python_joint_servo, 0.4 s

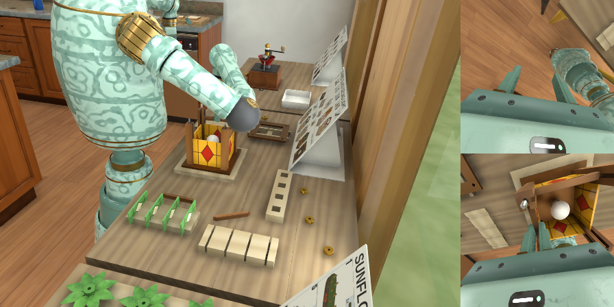R joints 54 38 -66 132 115 -132 -8, 307 -132 952, -6 4 -100, -64 -77 0, 9. L joints 97 95 -93 133 123 -108 -121, 305 401 1041, 2 1 -100, -24 -97 -1, 64. Torso joints 374. Base. Camera -133 -1156 1468, 37 77 -51, 91 -42 3
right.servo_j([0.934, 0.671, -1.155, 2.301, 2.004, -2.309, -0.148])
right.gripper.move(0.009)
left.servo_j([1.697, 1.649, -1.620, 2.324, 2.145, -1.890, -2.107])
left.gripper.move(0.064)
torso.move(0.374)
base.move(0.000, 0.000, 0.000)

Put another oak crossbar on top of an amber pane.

right.servo_j([0.914, 0.669, -1.154, 2.291, 1.978, -2.305, -0.165])
right.gripper.move(0.000)
